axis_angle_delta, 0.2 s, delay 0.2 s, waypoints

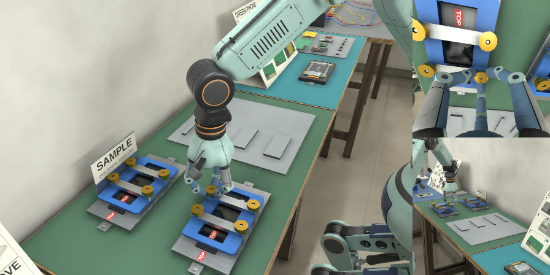R 395 323 51, 0 0 -100, 93 -36 0, 20, tips 0 -18 145, 16 9 145, -15 9 146. Base. Camera 137 805 554, 40 -73 -56, -88 -47 -2

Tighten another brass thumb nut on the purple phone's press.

position: 0.0 0.0 0.1; rotation: 0.00 0.00 -1.00 45.9; gripper: 0.5; thumb: 0.0 1.5 -0.8; index: -2.1 -1.1 -1.3; middle: 2.1 -1.2 -1.3
base: 0.1 -0.1 0.0
